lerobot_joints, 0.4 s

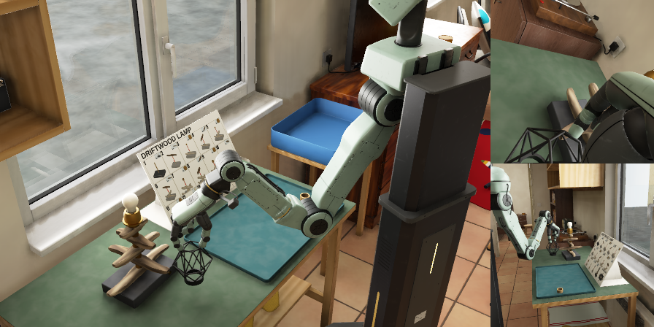R joints -74 22 116 -1 -102 3, 216 552 184, -2 1 -100, 33 94 0, 27, tips 20 24 148, 19 86 150, 8 54 76, -14 52 67. Torso joints 610. Base. Camera -891 1048 1196, 72 -44 -53, -53 -85 0
{"j1.pos": -74.3, "j2.pos": 22.2, "j3.pos": 116.3, "j4.pos": -1.0, "j5.pos": -101.6, "j6.pos": 3.5, "grip.pos": 24, "thumb_x.pos": 19.8, "thumb_y.pos": 23.6, "thumb_z.pos": 148.3, "index_x.pos": 19.5, "index_y.pos": 86.4, "index_z.pos": 149.7, "middle_x.pos": 8.1, "middle_y.pos": 53.9, "middle_z.pos": 75.9, "ring_x.pos": -13.5, "ring_y.pos": 52.1, "ring_z.pos": 67.2, "t1.pos": 610.5, "forward.pos": 0.0, "left.pos": 0.0, "turn_left.pos": 0.0}

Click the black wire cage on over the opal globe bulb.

{"j1.pos": -67.8, "j2.pos": 34.0, "j3.pos": 106.7, "j4.pos": 5.9, "j5.pos": -103.9, "j6.pos": -3.3, "grip.pos": 7, "thumb_x.pos": 20.5, "thumb_y.pos": 36.6, "thumb_z.pos": 146.2, "index_x.pos": 21.7, "index_y.pos": 73.8, "index_z.pos": 147.8, "middle_x.pos": 8.2, "middle_y.pos": 53.1, "middle_z.pos": 76.6, "ring_x.pos": -13.5, "ring_y.pos": 52.1, "ring_z.pos": 67.2, "t1.pos": 610.5, "forward.pos": 0.1, "left.pos": 0.0, "turn_left.pos": 0.0}
